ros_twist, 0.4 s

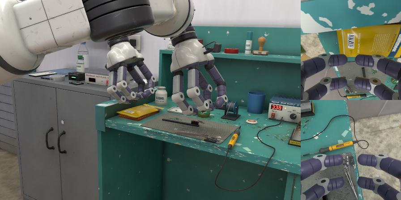R 817 -430 96, 16 -39 -91, -92 -39 0, 30, tips 29 -28 211, 29 28 211, -29 28 211, -29 -28 211. L 707 -132 71, 16 -39 -90, 92 38 0, 15, tips 29 21 211, 29 -20 210, -29 -21 210, -29 20 210. Camera 240 -1140 354, 45 86 -24, 89 -46 2

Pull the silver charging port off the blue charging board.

right_twist: {linear: {x: 0.013, y: -0.005, z: -0.028}, angular: {x: 0.00, y: 0.00, z: 0.00}}
right_gripper: {position: 0.030}
right_thumb: {thumb_x: 0.000, thumb_y: 0.000, thumb_z: 0.000}
right_index: {index_x: 0.000, index_y: 0.000, index_z: 0.000}
right_middle: {middle_x: 0.000, middle_y: 0.000, middle_z: 0.000}
right_ring: {ring_x: 0.000, ring_y: 0.000, ring_z: 0.000}
left_twist: {linear: {x: 0.000, y: 0.000, z: 0.000}, angular: {x: 0.00, y: 0.00, z: 0.00}}
left_gripper: {position: 0.016}
left_thumb: {thumb_x: 0.000, thumb_y: 0.000, thumb_z: 0.000}
left_index: {index_x: 0.000, index_y: 0.000, index_z: 0.000}
left_middle: {middle_x: 0.000, middle_y: 0.000, middle_z: 0.000}
left_ring: {ring_x: 0.000, ring_y: 0.000, ring_z: 0.000}
